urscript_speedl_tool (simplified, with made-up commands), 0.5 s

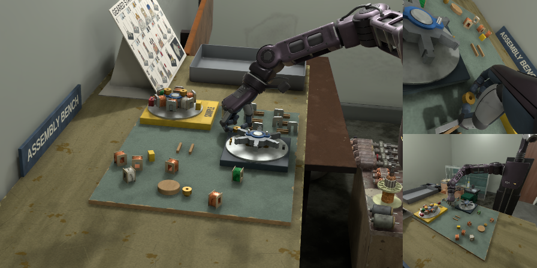R 108 719 1537, 0 100 0, -89 0 -46, 13, tips 14 22 90, 14 57 91, 5 37 62, -8 34 55, -18 33 50. Base. Camera 734, 1 43 90, 100 -3 0

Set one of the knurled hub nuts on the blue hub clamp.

speedl(in_tool([0.000, 0.000, 0.006, 0.00, 0.00, 0.00]), a=5)
rq_move(227)
set_thumb([0.000, -0.002, 0.000])
set_index([0.001, -0.005, 0.001])
set_middle([0.000, 0.000, 0.000])
set_ring([0.000, 0.000, 0.000])
set_little([0.000, 0.000, 0.000])
set_base([0.000, 0.000, 0.000])
